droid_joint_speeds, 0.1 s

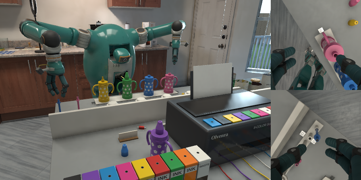R joints 85 97 -78 91 -76 82 -13, 438 -498 184, 0 0 -100, -90 -43 0, 34, tips 0 -26 146, 12 25 147, -12 25 147. L joints 78 95 -54 128 -75 90 7, 349 313 222, 1 0 -100, 69 -73 1, 75, tips 0 47 145, 12 -46 147, -12 -45 147. Torso joints 470. Base. Camera 1288 -659 491, -78 53 -35, 56 83 0

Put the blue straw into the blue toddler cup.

[-0.13, -0.04, -0.04, 0.00, -0.04, -0.18, -0.01, 0.80, 0.000, 0.000, 0.000, 0.000, 0.000, 0.000, 0.000, 0.000, 0.000, 0.00, 0.00, 0.00, 0.00, 0.00, 0.00, -0.01, 0.40, 0.000, 0.000, 0.000, 0.000, 0.000, 0.000, 0.000, 0.000, 0.000, 0.000, 0.000, 0.000, 0.00]
